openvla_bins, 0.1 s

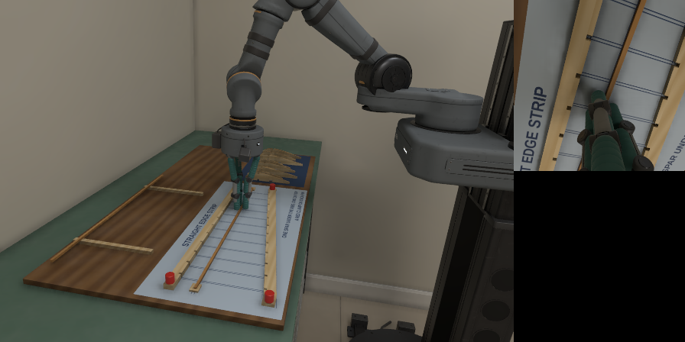R -42 83 943, -4 94 35, 66 -24 71, 10. Base. Camera 1224, 4 -94 -34

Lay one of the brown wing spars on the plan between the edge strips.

128 128 128 128 128 128 51 128 128 128
